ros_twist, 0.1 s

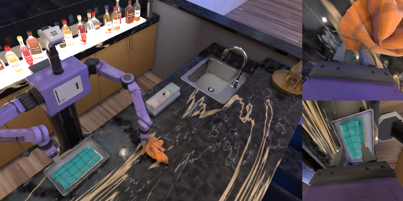R 458 -320 199, 14 7 -99, -99 8 -14, 50. L 649 165 16, 0 0 -100, 72 -69 0, 43. Base. Camera 1121 -455 1261, -40 55 -73, 75 65 8

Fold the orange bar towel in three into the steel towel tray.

right_twist: {linear: {x: 0.000, y: 0.000, z: 0.000}, angular: {x: 0.00, y: 0.00, z: 0.00}}
right_gripper: {position: 0.050}
left_twist: {linear: {x: -0.009, y: 0.003, z: -0.018}, angular: {x: 0.00, y: 0.00, z: 0.00}}
left_gripper: {position: 0.043}
cmd_vel: {linear: {x: 0.000, y: 0.000}, angular: {z: 0.00}}
